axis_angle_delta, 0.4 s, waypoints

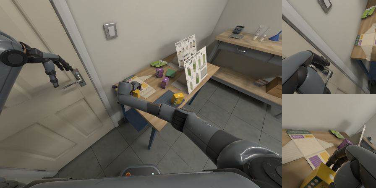R 655 27 87, 17 -9 -98, 87 -45 20, 55, tips 17 10 124, 27 82 125, 6 82 124, -16 81 121. L 498 345 369, 0 0 -100, -100 0 0, 96, tips 17 13 122, 29 -106 123, 6 -107 125, -18 -107 121. Base. Camera 129 -3 640, 66 -3 -75, -4 -100 0

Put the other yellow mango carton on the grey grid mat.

right position: 0.0 0.0 -0.2; rotation: 0.67 -0.70 0.25 0.1; gripper: 4.2; thumb: 0.0 0.6 0.0; index: 0.0 -0.8 0.0; middle: 0.0 -0.8 0.0; ring: 0.0 -0.8 0.0
left position: 0.0 0.0 0.0
base: 0.0 0.0 0.0
